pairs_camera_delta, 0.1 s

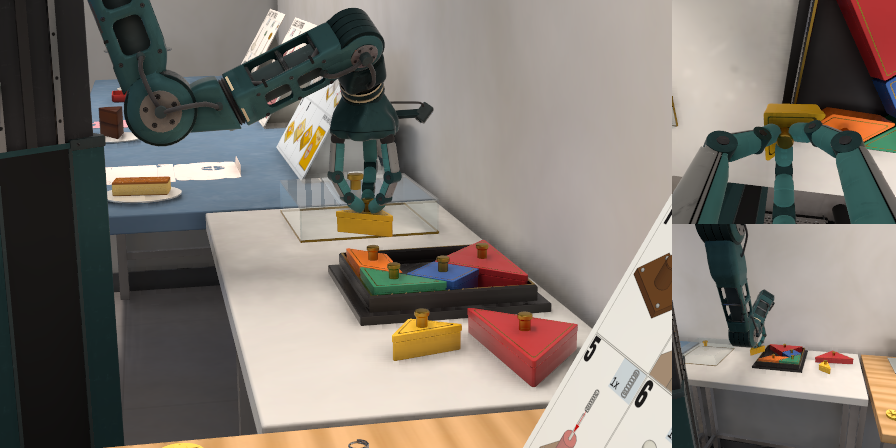R 42 -32 1577, 2 97 24, -19 24 -95, 9, tips 0 -13 152, 13 7 152, -9 5 152. Base. Camera 439, -2 -97 -23

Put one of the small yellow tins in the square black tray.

position x=+7 y=+1 z=-16 rotation rx=+0.0 ry=+8.7 rz=+2.2 grip=-9 thumb thumb_x=+0 thumb_y=+6 thumb_z=-3 index index_x=-10 index_y=-5 index_z=-5 middle middle_x=+9 middle_y=-5 middle_z=-5 | base forward=+0 left=+0 turn_left=+0.0
